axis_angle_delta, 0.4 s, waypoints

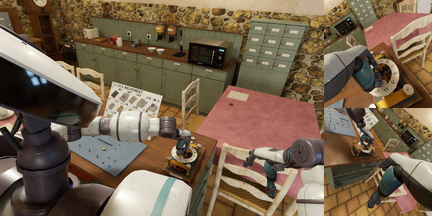R 495 -456 251, 0 0 -100, 87 50 -1, 119, tips 21 -14 152, 30 130 154, 6 130 155. L 713 -136 97, 2 -11 -99, -97 24 -4, 1, tips 24 -41 133, 27 -70 136, 9 -56 79. Base. Camera -108 -245 837, 83 25 -50, 30 -95 3

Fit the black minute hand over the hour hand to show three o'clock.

right position: 0.0 0.0 0.1; thumb: 0.0 0.0 0.0; index: 0.0 0.0 0.0
left position: 0.0 0.0 -0.2; rotation: 0.66 -0.16 0.73 0.8; gripper: 0.0; thumb: 0.0 -0.2 -0.1; index: 0.0 0.2 -0.1; middle: 0.0 0.1 0.1
base: 0.0 0.0 0.0
